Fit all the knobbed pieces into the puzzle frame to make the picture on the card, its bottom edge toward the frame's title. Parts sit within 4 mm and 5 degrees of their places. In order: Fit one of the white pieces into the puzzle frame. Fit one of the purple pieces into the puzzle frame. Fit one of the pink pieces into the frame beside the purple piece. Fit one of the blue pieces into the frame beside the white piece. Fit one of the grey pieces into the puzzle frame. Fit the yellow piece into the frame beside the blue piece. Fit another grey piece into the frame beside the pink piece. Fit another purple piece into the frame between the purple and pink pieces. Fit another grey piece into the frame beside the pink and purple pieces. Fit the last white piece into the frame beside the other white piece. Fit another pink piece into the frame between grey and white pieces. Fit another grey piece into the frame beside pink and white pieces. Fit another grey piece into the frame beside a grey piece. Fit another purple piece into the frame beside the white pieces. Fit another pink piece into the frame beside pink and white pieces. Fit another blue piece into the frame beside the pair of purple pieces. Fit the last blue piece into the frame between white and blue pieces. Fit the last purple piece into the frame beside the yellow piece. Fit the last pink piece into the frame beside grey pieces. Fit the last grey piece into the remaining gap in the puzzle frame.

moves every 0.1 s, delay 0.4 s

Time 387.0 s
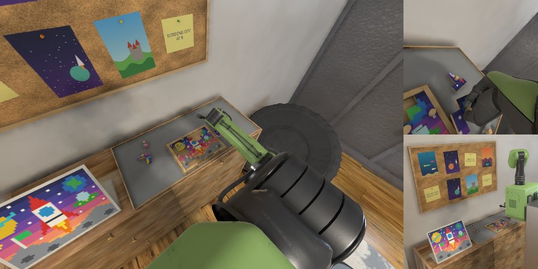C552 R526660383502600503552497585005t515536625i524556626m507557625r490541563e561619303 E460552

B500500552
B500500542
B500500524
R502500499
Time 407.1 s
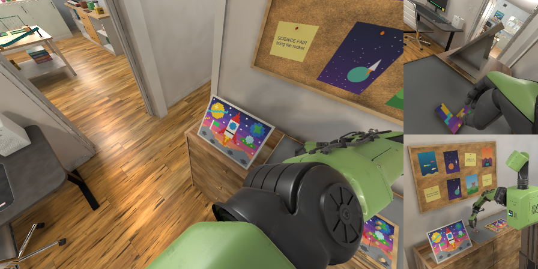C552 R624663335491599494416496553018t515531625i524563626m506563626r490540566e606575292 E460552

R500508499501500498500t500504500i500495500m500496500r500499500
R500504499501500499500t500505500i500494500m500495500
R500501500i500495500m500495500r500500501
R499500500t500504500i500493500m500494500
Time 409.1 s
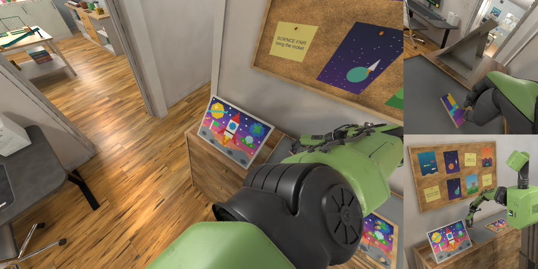C552 R621661346493600495419497558005t515537624i524556625m507557625r490540563e604573297 E460552

R492498516
R497500505501501499500
R500500501
Rt499502499r500501499
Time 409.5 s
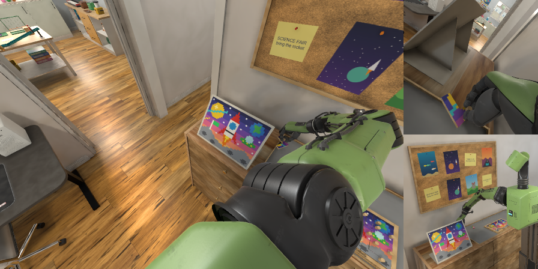C552 R612661366499600499428500569005t515537624i524556625m507557625r490540563e601570305 E460552

B501500499
B509500490
B524499475
R500501501 B539499457
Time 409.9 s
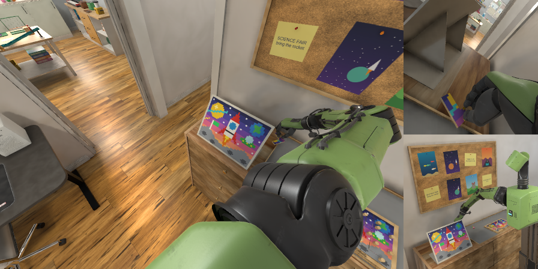C552 R610661371500600500431500572005t515537624i524556625m507557625r490540563e600569306 E460552

R499501502 B549498446
B554497442
B552497444
B543498455
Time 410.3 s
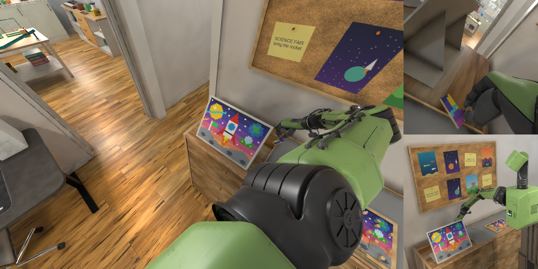C552 R609661371500600501431500572005t515536624i524556625m507557625r490541563e599569308 E460552

R502500498500501501500 B529499471
R501499498 B513500487
R500499498500500500500 B502500493
B498500487
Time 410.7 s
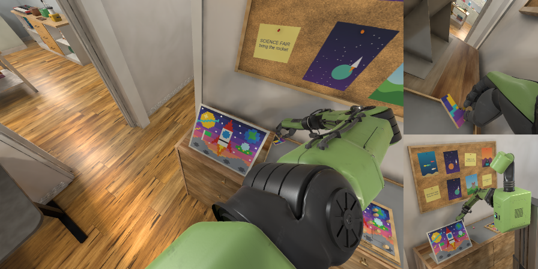C552 R610661370501600500431500572005t515536624i524556625m507557625r490541563e601569305 E460552

B499500475
R501500500 B500500464
B500500455
R500500500 B500500446
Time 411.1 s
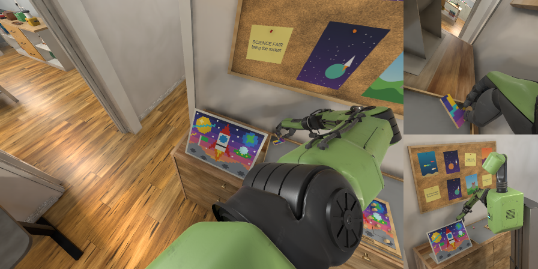C552 R610661370500600500431500572005t515536624i524556625m507557625r490541563e601569305 E460552

B500500439
R502499498 B500500432
B500500426
B500500422
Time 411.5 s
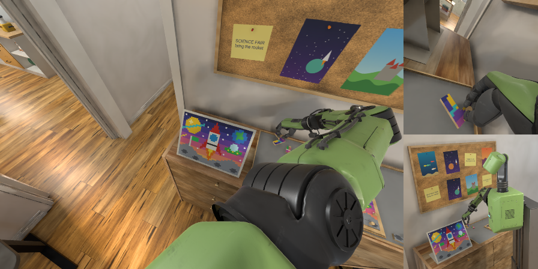C552 R610661370500600500431500572005t515536624i524556625m507557625r490541563e600569306 E460552

B500500420
R500500499 B500500420
R500500499 B500500419
B500500421
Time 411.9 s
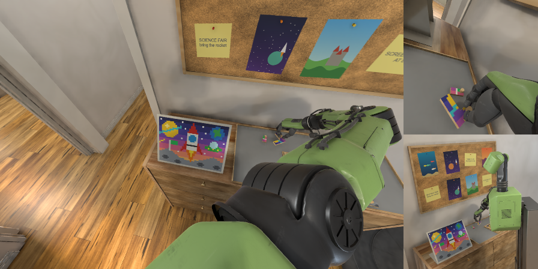C552 R610661370500600500431500572005t515536624i524556625m507557625r490541563e600569306 E460552

B500500424
B500500429
B500500435
B501500442
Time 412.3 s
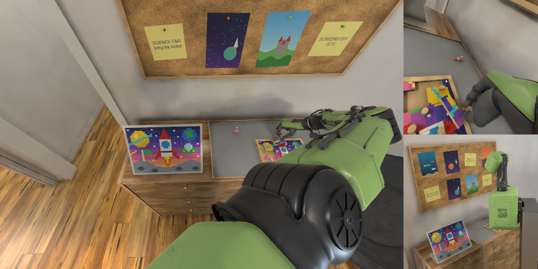C552 R610661370500600500431500572005t515536624i524556625m507557625r490541563e600569306 E460552

R499500501 B501500450
R498500501 B500500459
B499500469
R499499500 B500500480
